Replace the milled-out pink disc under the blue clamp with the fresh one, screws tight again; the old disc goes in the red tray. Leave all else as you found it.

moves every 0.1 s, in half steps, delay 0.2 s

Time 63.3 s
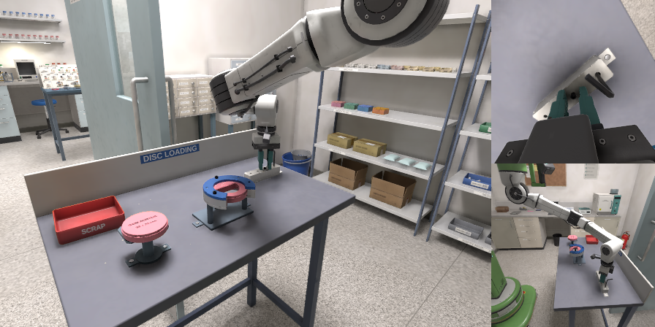C522 R524607497500600500599500513022e497527421

R500484500
R500460500
R498438499
R495428492e473462497
R489430479499510502500
R477440462500526500500
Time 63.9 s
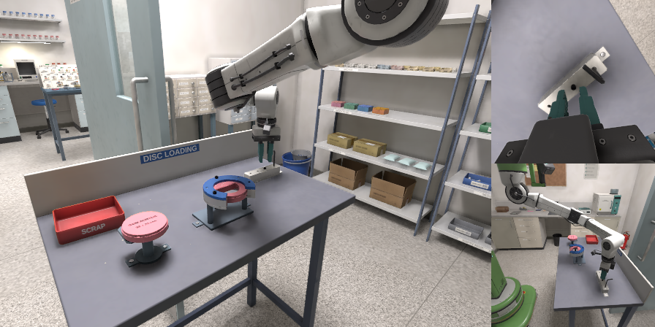C522 R523596496500600500599500513022e493522421

R465456443500550500500
R454472426500576500500
R450482422500594500500e442478431
R453488424497602501500e448474432
R458490431497604501500e457474437
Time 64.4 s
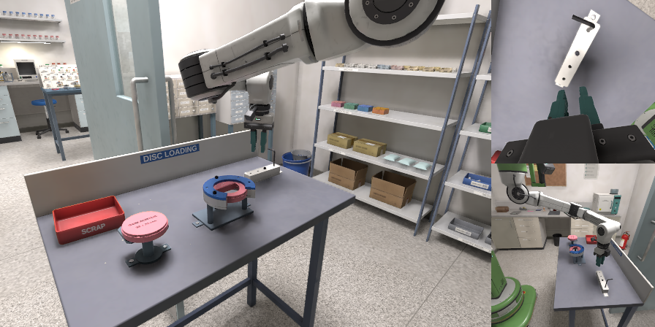C522 R515585483500600501595500470022e482517410

R460492435498606499500e463478439
R461490438500606500500e465476438
R461490438500604500500e468474438
R461490438499604502500e471472437
R460490435499606502500e475474437
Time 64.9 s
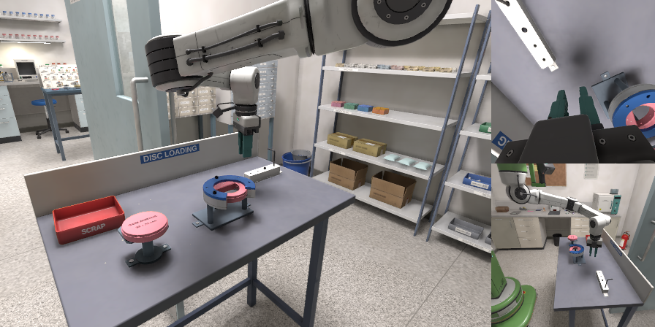C522 R502583464500600500521500402022e468509390

R458490431500606500500e476472429
R454490426498604499500e478468422
R452488425500596500500e481466417
R452488423500582500500e487478414
R460502432500560500500e496502424
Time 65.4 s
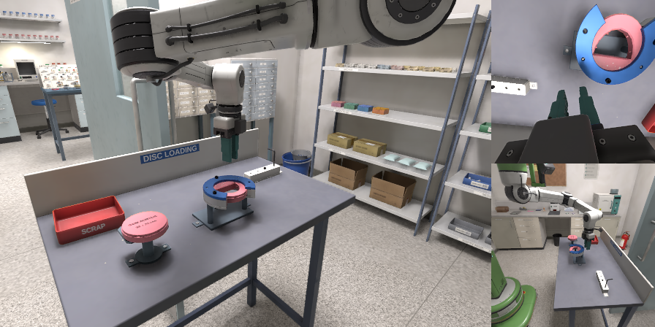C522 R491580445500600501434500425022e462501370

R474526455498534499500
R488544478498514499500
R494546494499504502500
R498534499
R500516500
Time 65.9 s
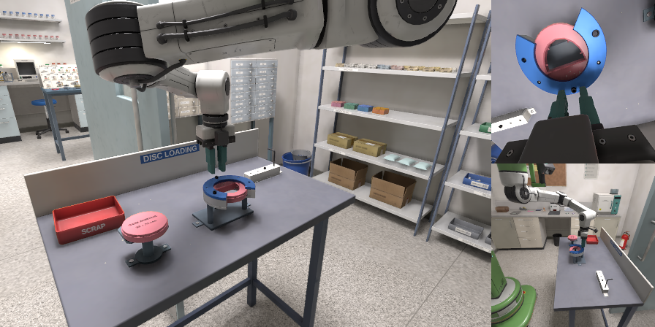C522 R484587435500600500414500448022e462505359

hold
hold
hold
hold
R500500500500500500478
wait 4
